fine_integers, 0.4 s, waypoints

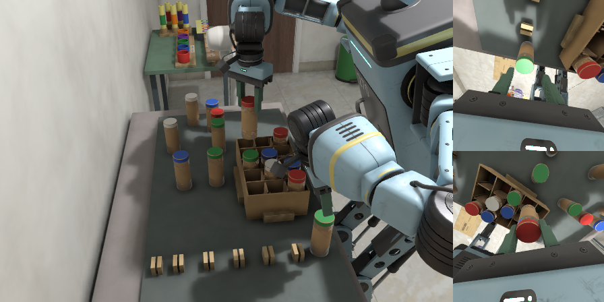R 422 -4 255, 0 0 -100, 77 -64 0, 43. L 277 282 167, -22 -3 -98, 9 -100 1, 58. Base. Camera 475 909 752, 1 -81 -58, -100 1 -3
42227,-376,25474,28446,13285,-56,4296,27693,28194,16738,31006,1382,-3438,5786,0,0,0

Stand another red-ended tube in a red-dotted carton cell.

42389,-127,20382,28510,13221,89,3813,27192,29111,15091,31080,1263,-3531,5786,4,0,0
